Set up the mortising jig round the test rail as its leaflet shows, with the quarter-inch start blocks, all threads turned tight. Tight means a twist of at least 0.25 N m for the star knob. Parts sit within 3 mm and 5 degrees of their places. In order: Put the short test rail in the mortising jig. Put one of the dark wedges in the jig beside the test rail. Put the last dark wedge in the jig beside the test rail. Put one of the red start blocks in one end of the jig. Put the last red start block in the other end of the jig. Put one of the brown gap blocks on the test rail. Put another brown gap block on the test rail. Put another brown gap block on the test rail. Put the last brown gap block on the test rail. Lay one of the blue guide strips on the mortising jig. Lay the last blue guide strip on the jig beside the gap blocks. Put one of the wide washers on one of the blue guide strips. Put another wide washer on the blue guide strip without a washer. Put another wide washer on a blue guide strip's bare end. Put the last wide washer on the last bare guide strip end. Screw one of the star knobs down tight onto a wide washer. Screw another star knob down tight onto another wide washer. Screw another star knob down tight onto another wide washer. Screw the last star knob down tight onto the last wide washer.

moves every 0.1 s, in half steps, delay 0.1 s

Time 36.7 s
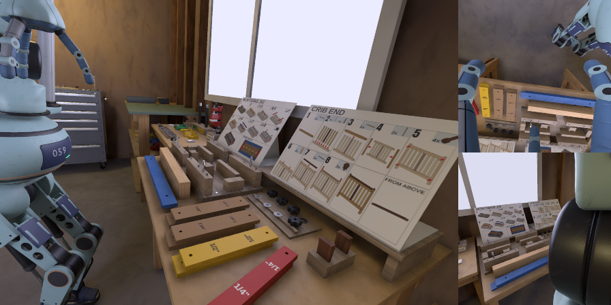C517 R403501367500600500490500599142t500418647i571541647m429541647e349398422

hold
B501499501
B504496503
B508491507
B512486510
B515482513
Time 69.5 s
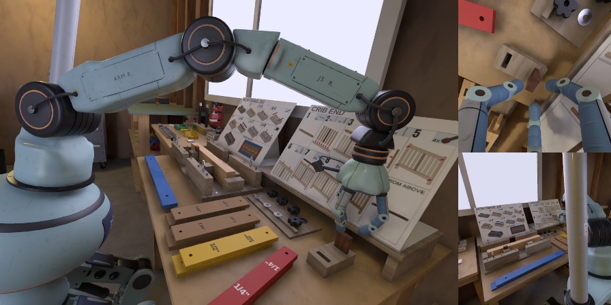C517 R575567350500600500589500546036t500474646i523513646m477513646e492484364

R500502500
R500514500
R500528500
R500532500
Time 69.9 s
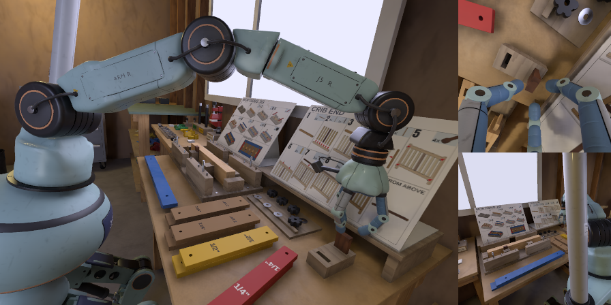C517 R575568350501600500589499546036t500474646i523513646m477513646e492485364

R500526500
R500516500
hold
hold
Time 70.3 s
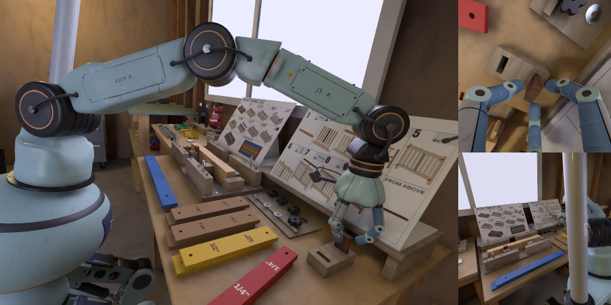C517 R575573349500600500589499546036t500474646i523513646m477513646e493487364

Rt500505500i496497500m504498500
hold
Rm504498500
Rt500505500i496498500m504498500
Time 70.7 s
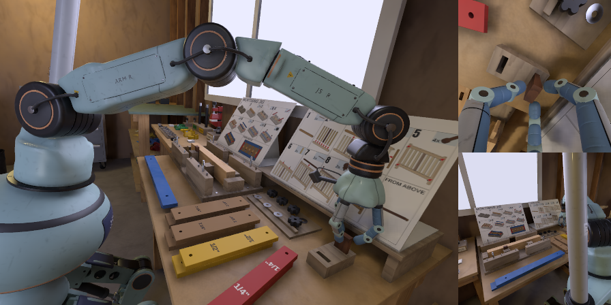C517 R575573349501600500589499546029t500478646i520511646m480511646e493487364

Ri496498500m504498500
Rt500505500i496498500m504498500
Rt500505500i496497500m504497500
Rt500501500i499499500m501499500
Rt500508496i490493494m510493494
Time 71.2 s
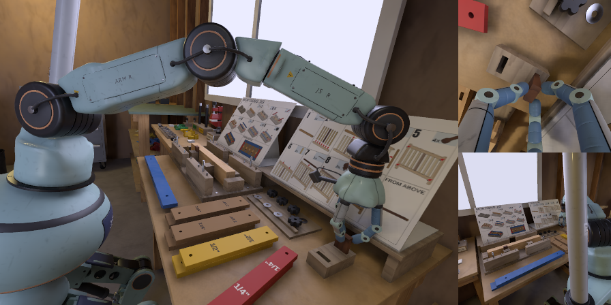C517 R575573349501600500589499546020t500482647i516510647m484510647e493487364

Rt500516491i480488487m519488487
R500498500t500521488i476485483m524485483
R500476500t500521488i483486488m516486488
R500454502t500523487i488486490m512486490
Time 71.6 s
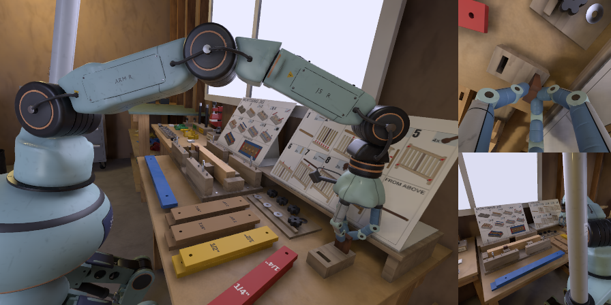C517 R575573349500600500589500546008t500484646i506508642m494508642e493487364

R492446512t500521488
R481448525i489485490m511485490
R461464545502502500500
R444474564t500522488i490484491m510484491
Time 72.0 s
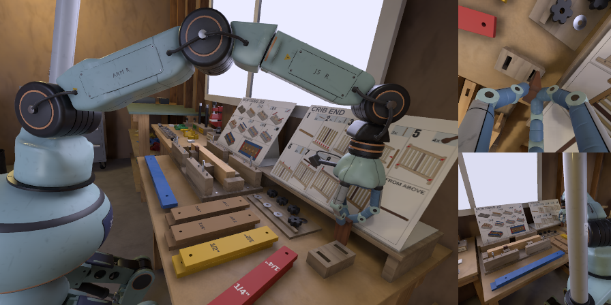C517 R573563352501600500589499546007t500484646i506508643m494507642e490479366

R436480574502500502500
R434478578
R434478576502500502500t500522487i491483491m509484491
R434480578504500504500
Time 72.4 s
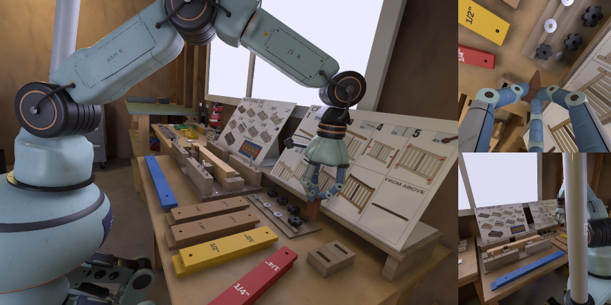C517 R560558368501600501589499545007t500483646i506507643m494507643e479463374

R434480580
R436478578504500502500t500523486i493483491m508484491
R434478578
R434480576502500504500t500524486i494483491m507484492
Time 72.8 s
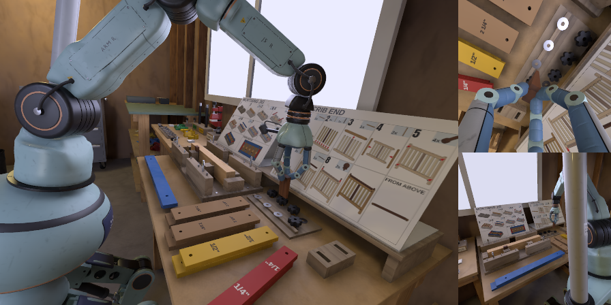C517 R546553385500600503589498545007t500483646i506506643m494506643e468451382

R434478578502500504500
R436480576504500502500i495483492m506484493
R434480578504500502500
R436482576
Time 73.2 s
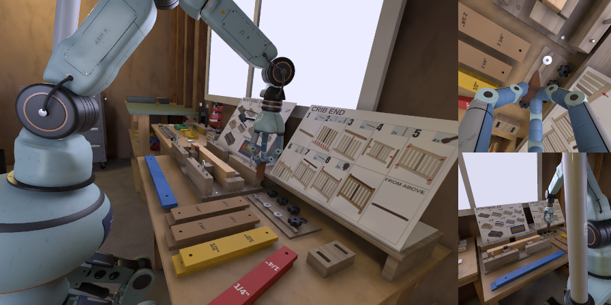C517 R531549403499600505589499545007t500482646i506506643m494506643e457444387

R434490578504500504500i496483493m504483493
R434496578
R436500578504498502500
R434500580504498502500t500525485i497483493
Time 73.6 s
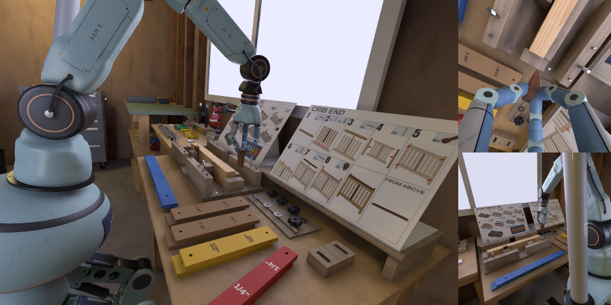C517 R516546420498600507589499545007t500482646i506506643m494506643e448439390

R434500578
R434500580504500502500
R436502578
R438510570504500502500
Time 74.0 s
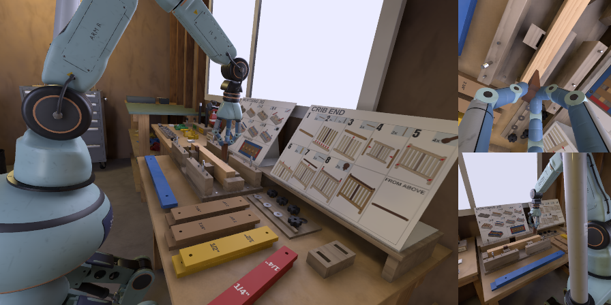C517 R502546438497600509589499545007t500482646i507506643m494506643e442437393

R461526547
R483538522502500502500
R496530506
hold
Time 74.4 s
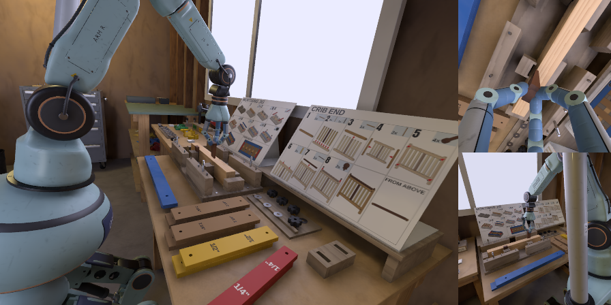C517 R493551449496599510589499545007t500482646i507506643m494506643e442438397

Rt500526484m503483493
hold
R500502500
R500508500
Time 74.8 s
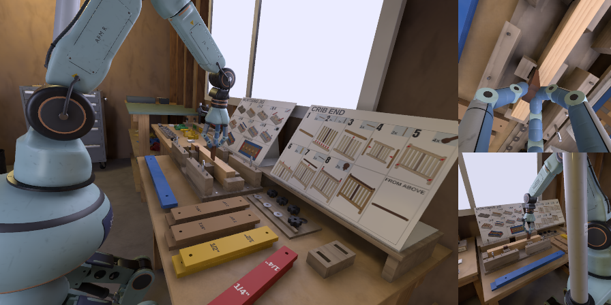C517 R493553449496599510589499545007t500482646i507506643m493506643e443438398

R500516500
R500520500
R500520500
R500512500
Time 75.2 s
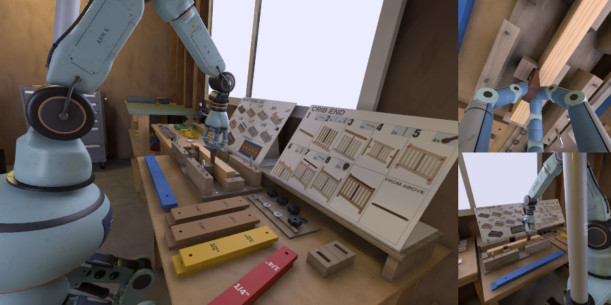C517 R493556449496599510589499545007t500482646i507506643m493506643e444439399

R502506498
R502504498
R502504498
R500504500498500500500
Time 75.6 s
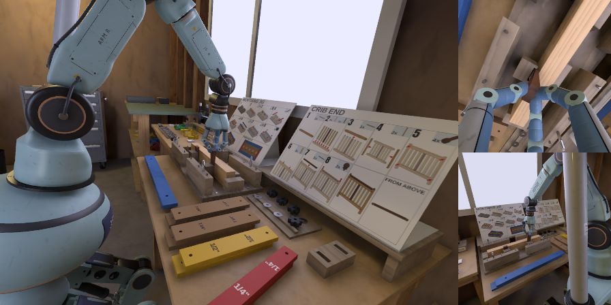C517 R493558449496599510589499545007t500482646i507506643m493506643e445440399

R498504502496500500500
R498506504496500498500
R498508504494500496500
R498512506492500496500
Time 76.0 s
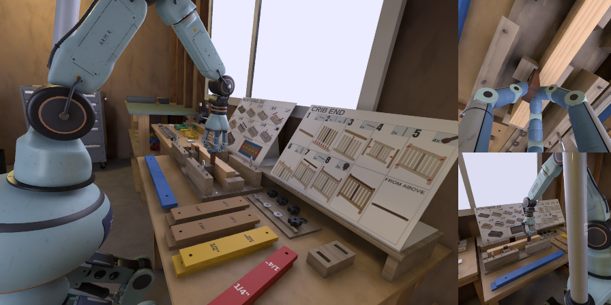C517 R493559449497600508589499545007t500482646i507506643m493506643e445440400

R498516506490500496500
R498526506492500496500
R498536504494500496500
R500530502
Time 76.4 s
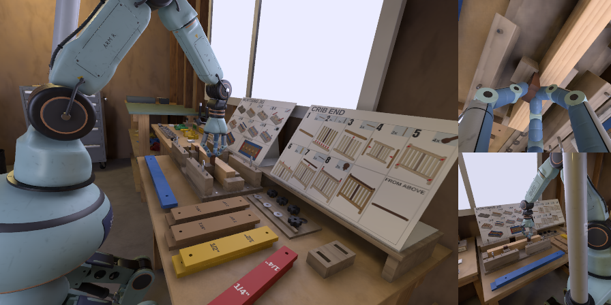C517 R492564450500600501589499545007t500482646i507506643m493506643e447442404

R500522502
hold
R500504500
hold
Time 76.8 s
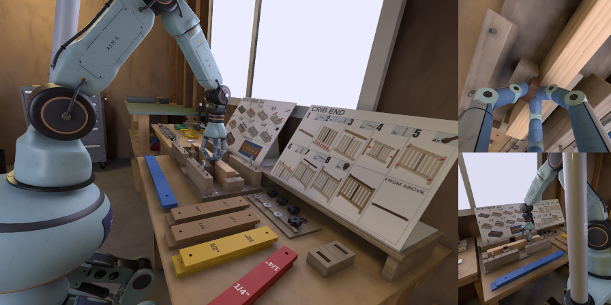C517 R492568451501600501589499545007t500482646i507506643m493506643e449444406

hold
Rt500521489i495491496m505491496
Rt500507497i499496499m501496499
Rt500499500i501500500m499500500
R500500500t500497500i503501500m497501500
Rt500495500i505502500m495502500
Rt500492500i513506502m487506502
Rt500494500i516506503m484506503
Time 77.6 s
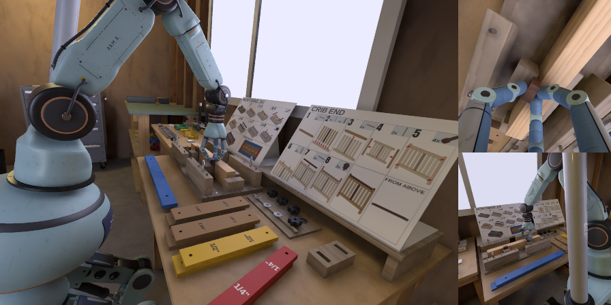C517 R492568451501600501589499545014t500478647i509508644m491508643e449444406

Rt500498500i511504502m489504502
R500496500t500501500i507502502m493502502
R500476498m496502502
R502454490500496500500t500494500i507504501m493504501
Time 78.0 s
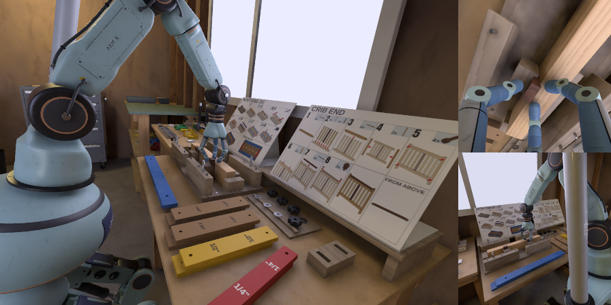C517 R492567450501600501589499545036t500473647i522513646m478513646e448444406

R509450462500484500500t500486500i511507500m489507500
R516456434500472500500
R520466423500466500500
R520474421498464500500
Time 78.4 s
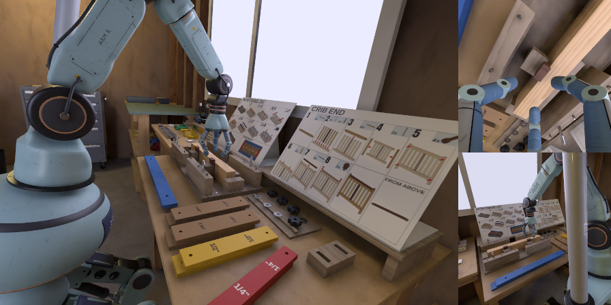C517 R494558443501600501583499555058t500462647i532518647m468518647e444439398

R520480421498464500500
R520488421498466500500
R522496419498466500500
R520504421498466500500
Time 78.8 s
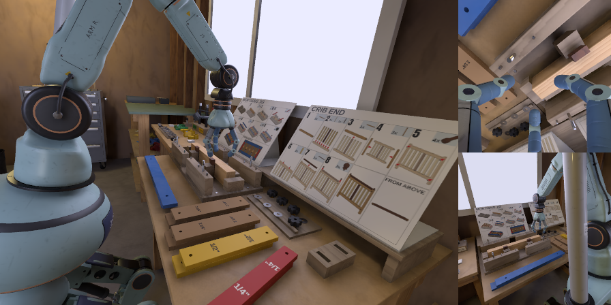C517 R498553425501600501565499576063t500460647i534520647m466520647e440435391

R520510421498464500500
R520516421498464500500
R520522421498466500500
R520524421498464500500
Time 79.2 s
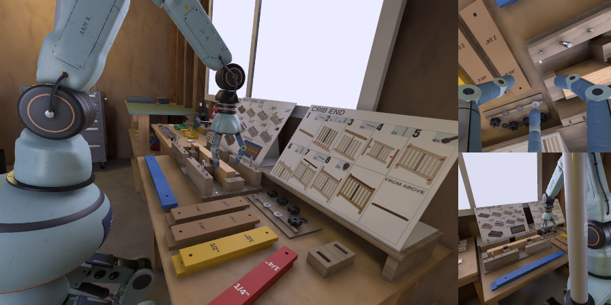C517 R503555407500600501543499590063t500460647i534520647m466520647e441435387

R520524421498464500500
R520524419498464500500
R520524421500466498500
R520524419500464498500
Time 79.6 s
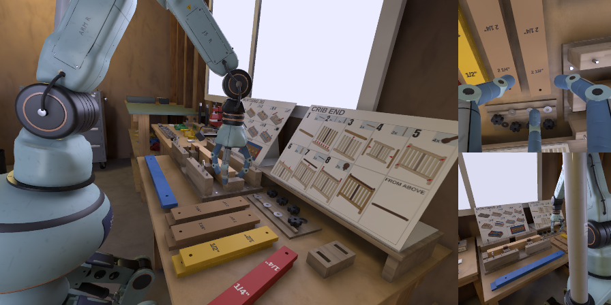C517 R507560389500600501517499599063t500460647i534520647m466520647e446437384

R520524419498464500500
R520524423498464500500
R520524423498466500500
R520524419498464498500
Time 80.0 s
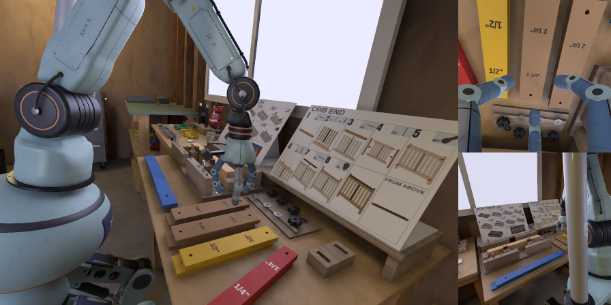C517 R512566371500600501490499599063t500460647i534520647m466520647e453440379

R520524419498464498500
R522524419498464500500
R520524421498466500500
R520524421498466498500
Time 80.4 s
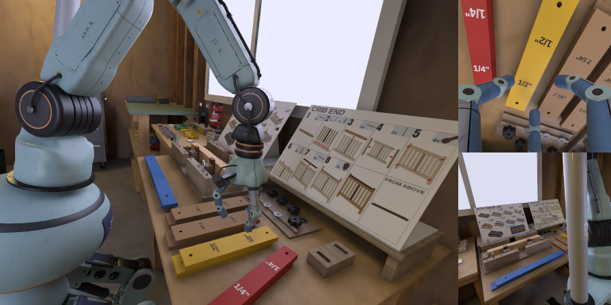C517 R516571353500600501463499593063t500460647i534520647m466520647e460445371

R520522425500466498500
R518522429500466500500
R516518440498472500500
R511514454498480498500
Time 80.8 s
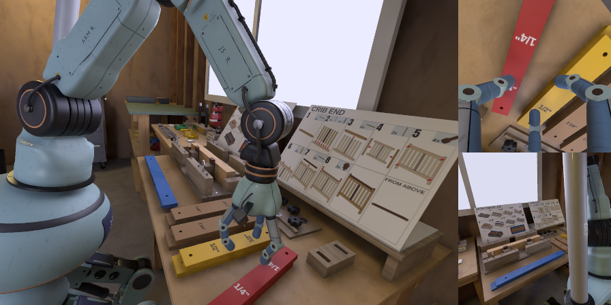C517 R520576336500600501440499580063t500460647i534520647m466520647e467451362

R505506476498490498500
R502502492
hold
hold
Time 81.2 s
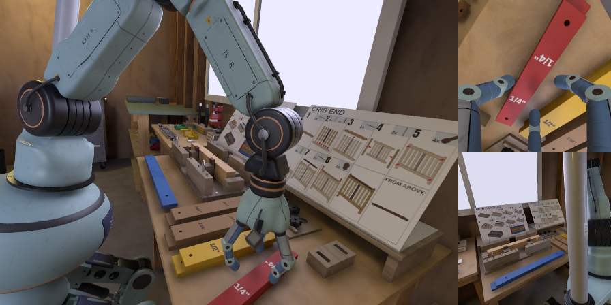C517 R522578330501600500433501574063t500460647i534520647m466520647e469453359

R500514500
R500530500
R500532500
R500526500
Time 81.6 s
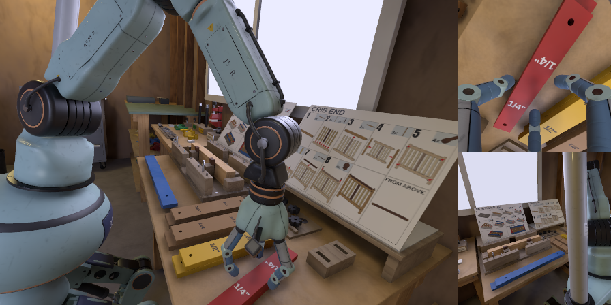C517 R522582329501600500433501574063t500460647i534520647m466520647e471455358

R498516502
hold
R500500500
Rt500506500i495497500m505497500
Rt500512500i490494500m510494500
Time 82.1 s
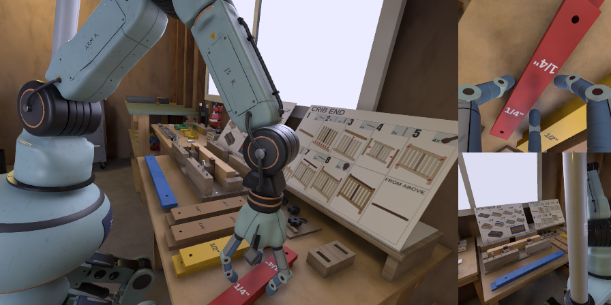C517 R522585330501600500433501574063t500460647i534520647m466520647e472456358

Rt500512500i490494500m510494500
Rt500503500i496497500m504497500
Rt500503498i498498498m502498498
Rt500506497i495496497m505495497
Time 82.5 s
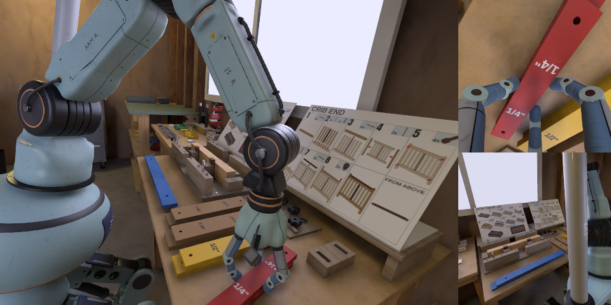C517 R522585329501600500433501574048t500467648i527517647m473517647e472456358

R500496500i496496497m504495497
R500476504t500509498i495494498m505494498
R496454512i496494499
R489452532500502500500t500508498
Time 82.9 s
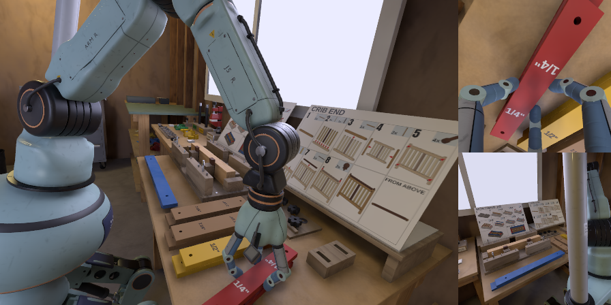C517 R522583330501600500433501574045t500467646i525516645m475516645e471455358

R482458554i497494499
R476466575500502502500
R471468591500504502500
R467470597i494496498m505496498
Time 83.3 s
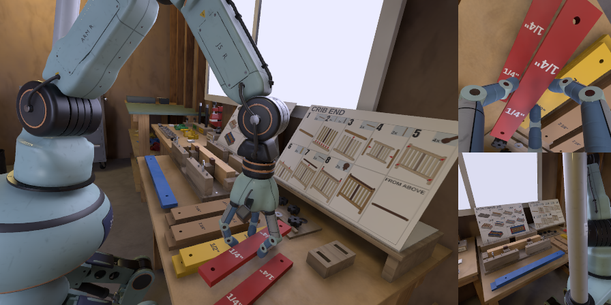C517 R518573341501600499434501575044t500467647i525515646m475515645e464447366

R465470599502504500500
R467470599502504500500
R469470597502504502500i497495499m504495499
R467470601502504502500
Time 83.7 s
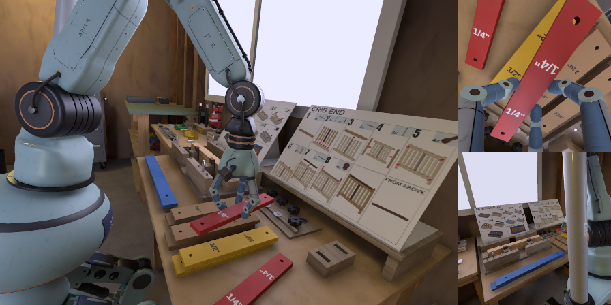C517 R511567363501600499436501577043t500467647i522516645m477516645e453440376

R467470599502504500500
R467470599502504500500
R469470599502504502500i498494499m503494499
R469472597502504502500
